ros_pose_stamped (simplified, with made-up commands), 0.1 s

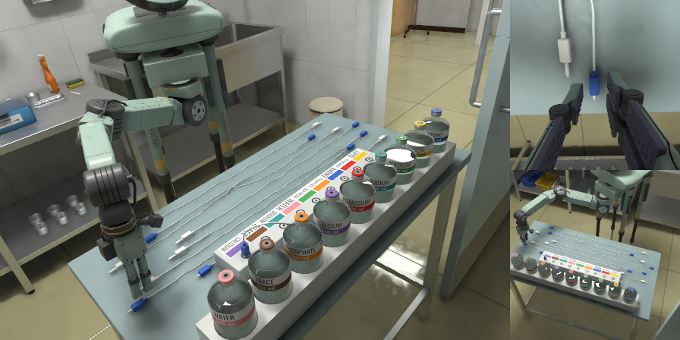R 844 -234 68, 3 -6 -100, 91 41 0, 26. Base. Camera 1464 -99 666, -82 21 -53, 31 94 -12
pose: {position: {x: 0.8437, y: -0.2336, z: 0.0683}, orientation: {x: 0.545, y: 0.838, z: -0.018, w: 0.031}}
gripper: {position: 0.0261}
base: {forward: 0.0000, left: 0.0000, turn_left: 0.000}

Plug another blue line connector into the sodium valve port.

pose: {position: {x: 0.8438, y: -0.2347, z: 0.0493}, orientation: {x: 0.541, y: 0.840, z: -0.020, w: 0.035}}
